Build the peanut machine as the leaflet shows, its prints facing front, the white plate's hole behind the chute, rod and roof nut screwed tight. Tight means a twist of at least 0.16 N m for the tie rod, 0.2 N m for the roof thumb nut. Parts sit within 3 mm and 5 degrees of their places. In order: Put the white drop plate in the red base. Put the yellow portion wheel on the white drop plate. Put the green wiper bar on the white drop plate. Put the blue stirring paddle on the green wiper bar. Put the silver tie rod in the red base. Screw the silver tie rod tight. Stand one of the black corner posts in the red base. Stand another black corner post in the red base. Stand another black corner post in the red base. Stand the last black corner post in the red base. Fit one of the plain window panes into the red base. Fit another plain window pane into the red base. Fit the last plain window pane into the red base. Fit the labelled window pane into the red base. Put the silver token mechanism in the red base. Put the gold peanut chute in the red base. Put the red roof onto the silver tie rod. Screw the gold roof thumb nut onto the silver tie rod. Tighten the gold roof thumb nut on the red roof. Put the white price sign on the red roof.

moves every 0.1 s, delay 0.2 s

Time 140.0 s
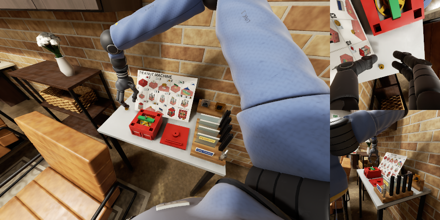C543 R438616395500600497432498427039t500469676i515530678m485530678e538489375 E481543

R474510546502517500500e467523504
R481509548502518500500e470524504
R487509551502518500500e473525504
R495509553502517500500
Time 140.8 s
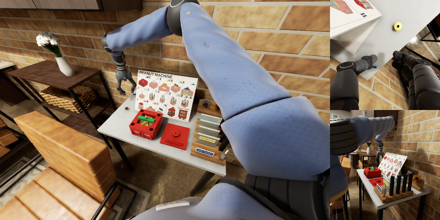C543 R428626441499600498404499473039t500469676i515530678m485530678e516509378 E481543

R515510532502509499500
R511508523502506500500
R509506516e492511501
R505502508501501499500
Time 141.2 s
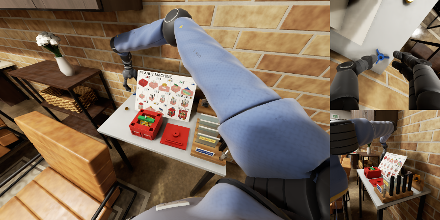C543 R434631454500600499401499485039t500469676i515530678m485530678e513517380 E481543

R501499501
hold
hold
hold
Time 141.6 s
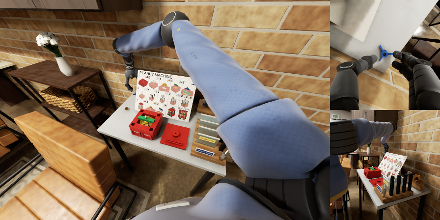C543 R434631456500600499401500485039t500469676i515530678m485530678e511517379 E481543

R501507499
R501516500501500500500
R501520501
R501518500
R500514499
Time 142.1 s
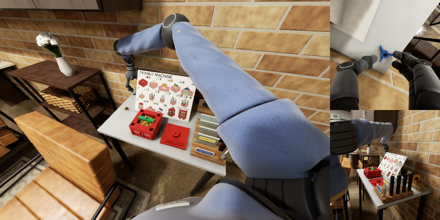C543 R435637457500600500401500485039t500469676i515530678m485530678e511521381 E481543

R500512498
R500509498
R500506499
R500502499
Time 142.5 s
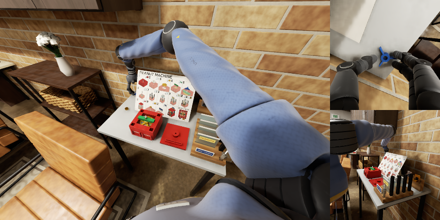C543 R435643457500600500401500485039t500469676i515530678m485530678e512525381 E481543

hold
Ri500501500
Rt500499500
Rt500504500i500496500m500497500
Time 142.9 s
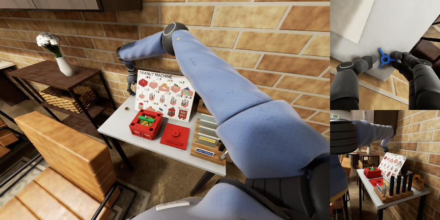C543 R435644457500600500401500485039t500469676i515530678m485530678e512525382 E481543

R500500499t500511500i500489500m500489500
R500499499t500512500
Rt500512500i500488500m500489500
Rt500502500i500499500m500499500
Rt500505498i500497499m500497499
Rt500508497i500495498m500495498
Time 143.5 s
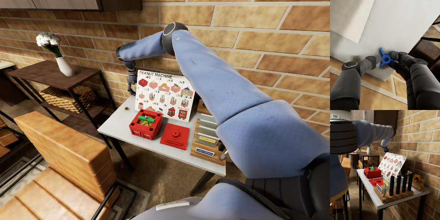C543 R435644457500600500401500485017t500480677i515519678m485520678e511525382 E481543

Rt500508497m500494498
Ri500494498m500494498
Rt500507497m500493498
R499497497
R497490493
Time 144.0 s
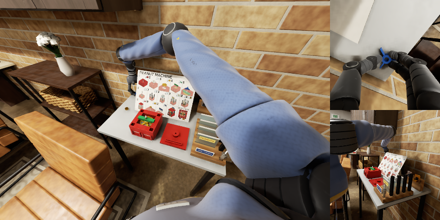C543 R435644457500600500401500485015t500481676i515518677m485519677e512525382 E481543

R493481486500498500500
R487477473500496500500
R483477462500495500500
R483476456500494500500
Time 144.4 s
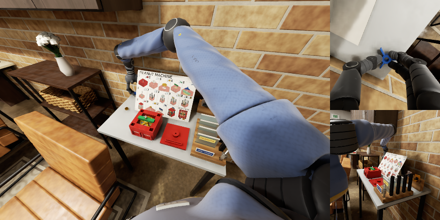C543 R432638451500600500402500482015t500481676i515518677m485519677e514520381 E481543

R485476453499492500500
R490477451499491500500
R497478450499491500500
R505479450499491500500
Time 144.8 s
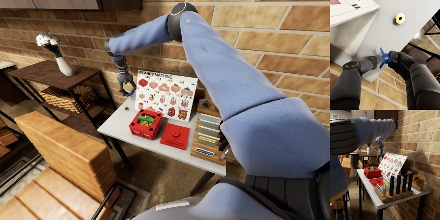C543 R426628431500600501404500471015t500481676i515518677m485519677e519509379 E481543

R512480450499491500500e525480498
R519482451499491500500e529480498
R525483453498491500500e532482498
R529485456498492500500
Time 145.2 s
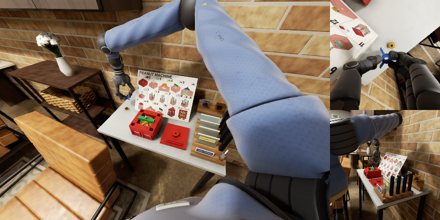C543 R431620409499600502409500458015t500481676i515518677m485519677e532499379 E481543

R532486458498493499500
R534487459499493499500
R535487459499492500500e537488496
R537487460498492499500e537487494
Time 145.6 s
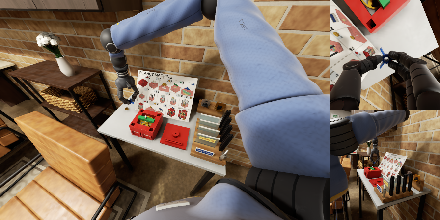C543 R444614391499600502415500448015t500481676i515518677m485519677e548492378 E481543

R537488461498493499500e536490494
R536489462499494499500e535492494
R534490463499494499500e533493493
R529492467498494499500e528495494
